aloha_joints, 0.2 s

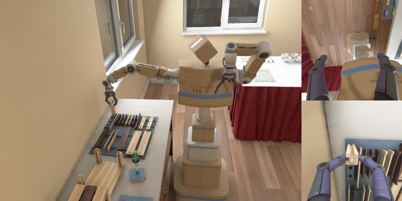R joints 10 108 -97 54 -12 54 -9, -28 -796 134, -9 2 -100, 6 100 1, 22, tips 0 -18 145, 0 20 146. L joints 152 17 -94 108 -84 60 -87, 251 132 438, 0 0 -100, 0 -100 0, 126, tips 0 75 146, 0 -74 147. Torso joints 533. Base. Camera 1796 -83 1271, -85 -17 -50, -16 98 -6
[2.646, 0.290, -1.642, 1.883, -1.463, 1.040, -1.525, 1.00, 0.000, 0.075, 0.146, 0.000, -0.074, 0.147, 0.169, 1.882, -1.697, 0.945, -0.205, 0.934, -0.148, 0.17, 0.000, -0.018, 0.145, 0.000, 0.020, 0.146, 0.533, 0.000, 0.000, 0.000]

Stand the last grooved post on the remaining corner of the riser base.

[2.646, 0.291, -1.642, 1.883, -1.463, 1.040, -1.525, 1.00, 0.000, 0.075, 0.146, 0.000, -0.074, 0.147, 0.154, 1.903, -1.682, 0.953, -0.210, 0.947, -0.151, 0.05, 0.000, 0.009, 0.131, 0.000, -0.020, 0.122, 0.533, 0.000, 0.000, 0.000]
